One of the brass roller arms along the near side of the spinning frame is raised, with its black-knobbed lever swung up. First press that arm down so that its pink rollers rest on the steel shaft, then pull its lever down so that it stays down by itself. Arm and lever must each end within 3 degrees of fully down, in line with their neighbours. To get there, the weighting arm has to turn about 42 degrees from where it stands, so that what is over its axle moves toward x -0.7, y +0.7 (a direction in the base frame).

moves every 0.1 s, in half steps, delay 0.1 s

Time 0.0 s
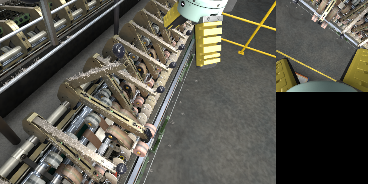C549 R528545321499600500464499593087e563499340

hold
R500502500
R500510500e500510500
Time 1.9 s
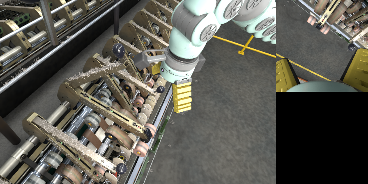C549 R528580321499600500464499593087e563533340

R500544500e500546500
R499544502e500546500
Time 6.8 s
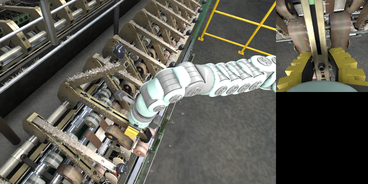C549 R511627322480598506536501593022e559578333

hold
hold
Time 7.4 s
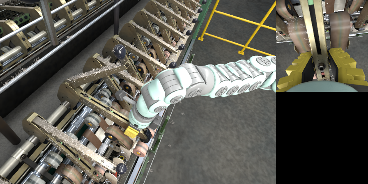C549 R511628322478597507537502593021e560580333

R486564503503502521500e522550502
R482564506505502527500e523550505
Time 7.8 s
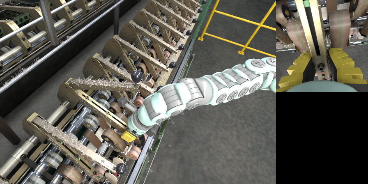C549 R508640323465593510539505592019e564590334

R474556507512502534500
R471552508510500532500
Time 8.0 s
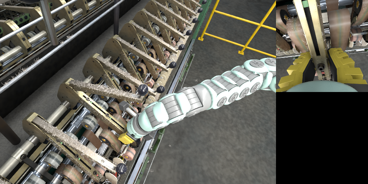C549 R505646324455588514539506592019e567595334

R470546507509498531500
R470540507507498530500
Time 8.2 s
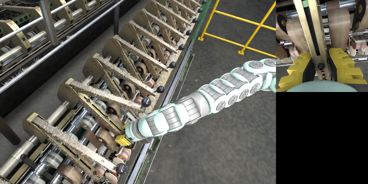C549 R502652326445582518539506592019e568599333

R472534506506496528500
R475528506506496525500
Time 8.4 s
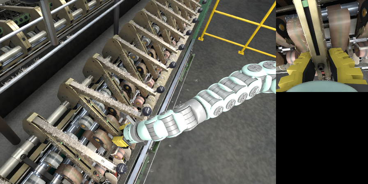C549 R499656327437575521538506592019e568605332

R479524503503496521500
R483518501503496518500
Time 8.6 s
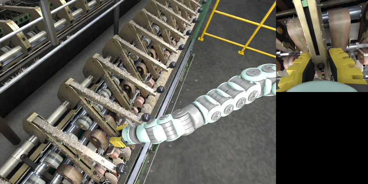C549 R496659329431569522536507593020e569611331

R490510501503496514500
R493508500501496510519
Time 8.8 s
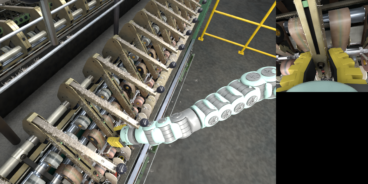C549 R494662330427564522535507593019e570615330

R493508500
hold
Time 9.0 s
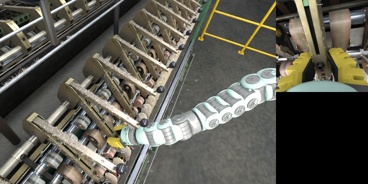C549 R494662330424561522533507594021e571617330

R494506499499500502500
hold
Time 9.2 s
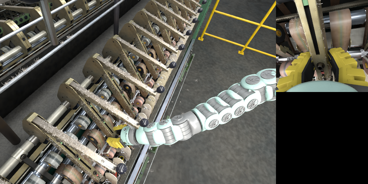C549 R494663330424561522533508594026e571618330

hold
hold
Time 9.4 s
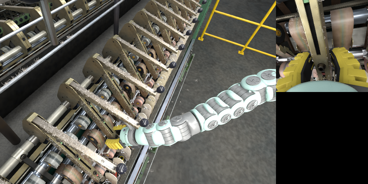C549 R493663329423560522533508594033e571618329

hold
R515488491503500507519
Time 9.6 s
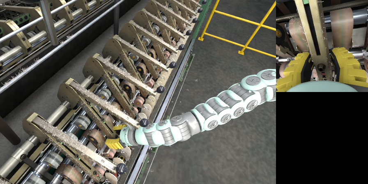C549 R493663329423560522533508594033e571618330

R531476481506502513500
R549472474507504519500
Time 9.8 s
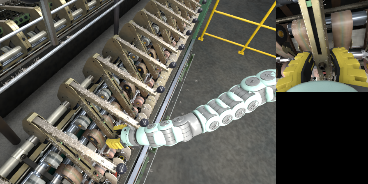C549 R495661328422558522533508594033e572619329

R555464476508506521500
R566460473510508522500
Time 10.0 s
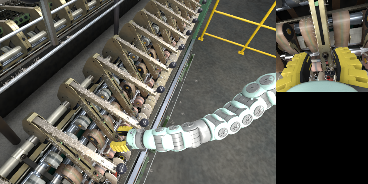C549 R500658326418552525533508594047e580624324

R569450472511508521500
R566434473512506522500e586502438
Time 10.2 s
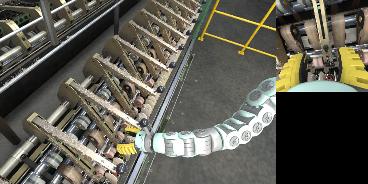C549 R506654323415545528535508593054e589628318

R556414478512506522500e573484444
R541402483512508519500
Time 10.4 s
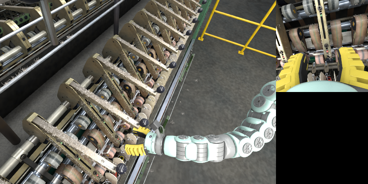C549 R513646320413538530536507593054e598628312

R528396489511508516500
R516398493510506514500
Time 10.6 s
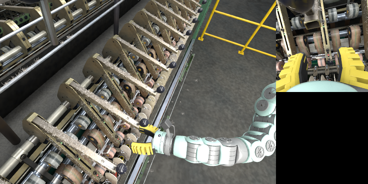C549 R517636319411532534538507592054e604626307

R507410497509506513460
R500424500508504510460
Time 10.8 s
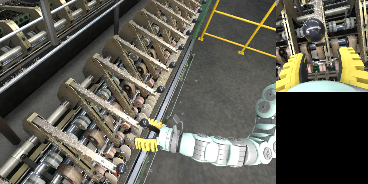C549 R519627318411527536539505592054e606622303

R497438501506504509460
R496454502
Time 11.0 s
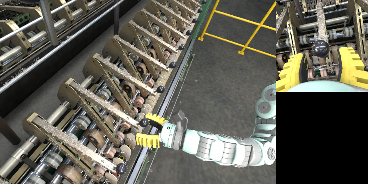C549 R518619318410523538540504592052e606619302

R495468504502502504460
R496482502503502502460
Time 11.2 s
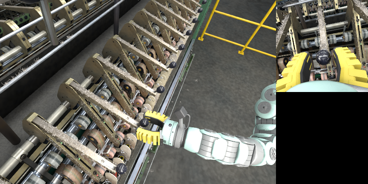C549 R518615318410522539540504591037e605617301

R499492502502500501467
hold
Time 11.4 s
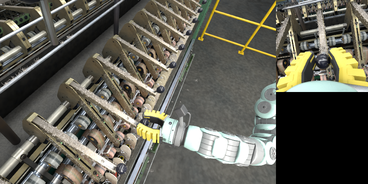C549 R518614319411521540542503591023e604617301

hold
hold
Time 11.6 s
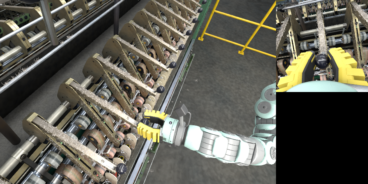C549 R518614319411521539541503591022e604616301

hold
hold
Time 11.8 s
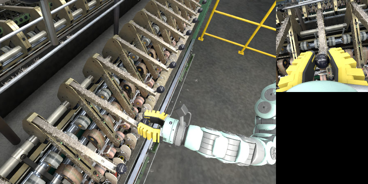C549 R518614319411521539541503591021e604616301

R496500495
R496504495
R496506495
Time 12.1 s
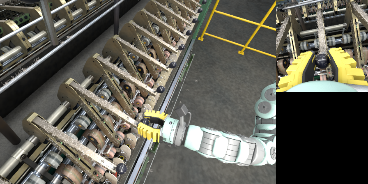C549 R518614319411521540541503591021e604616301

R498506496499500502519
R499502494
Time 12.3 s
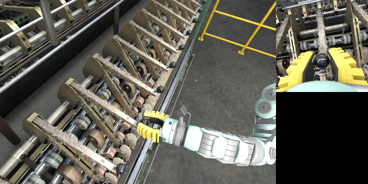C549 R518615319410521540541503591020e604617301

hold
hold
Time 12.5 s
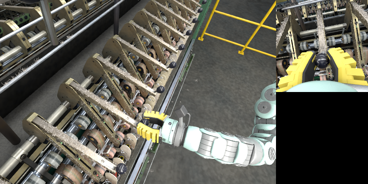C549 R518615319411520540542503591019e604618301

hold
hold
